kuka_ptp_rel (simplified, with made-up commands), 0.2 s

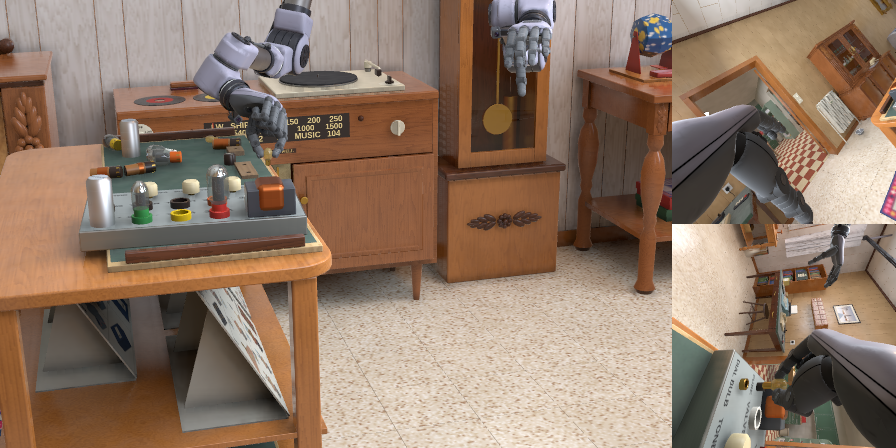R joints 14 10 90 67 -67 -114, 590 -172 120, 72 23 -65, -12 97 22, 3, tips 14 34 124, 22 59 126, 5 45 63, -12 43 56, -28 40 51. L joints -17 3 135 0 -44 0, 454 281 250, 59 4 -80, -80 5 -59, 96, tips 15 12 123, 26 -105 124, 5 -106 125, -16 -106 122, -40 -102 103. Torso joints 609. Base. Camera 2341 486 573, -91 -27 -31, -28 96 -2

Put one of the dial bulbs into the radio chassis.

R: PTP_REL {A1 5.11, A2 1.20, A3 -10.48, A4 8.87, A5 -5.10, A6 -14.10}
R: GRIP(0.4)
L: PTP_REL {A1 -0.12, A2 0.08, A3 0.06, A4 -0.01, A5 0.04, A6 0.08}
